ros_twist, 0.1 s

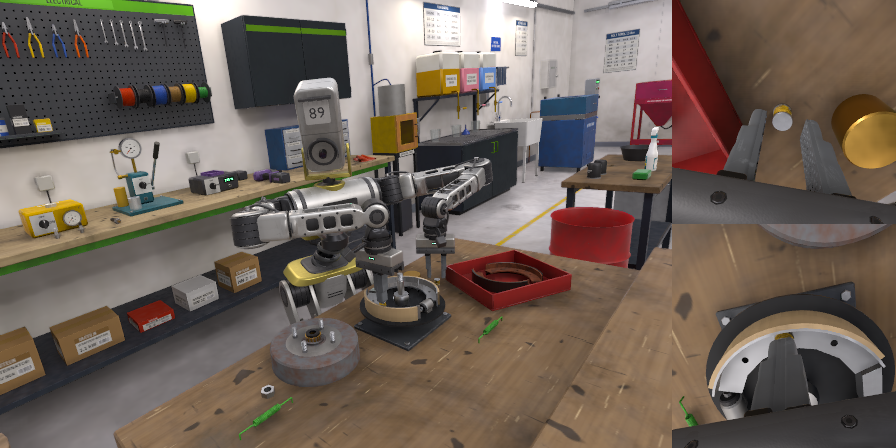R 450 -73 110, 2 0 -100, -94 -33 -2, 0. L 304 207 40, 0 0 -100, -65 -76 0, 30. Base. Camera 1226 -518 567, -88 39 -28, 43 90 -10

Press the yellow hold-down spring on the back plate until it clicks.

right_twist: {linear: {x: -0.002, y: -0.001, z: 0.030}, angular: {x: 0.00, y: 0.00, z: 0.00}}
right_gripper: {position: 0.000}
left_twist: {linear: {x: 0.000, y: 0.000, z: 0.000}, angular: {x: 0.00, y: 0.00, z: 0.00}}
left_gripper: {position: 0.030}
cmd_vel: {linear: {x: 0.000, y: 0.000}, angular: {z: 0.00}}
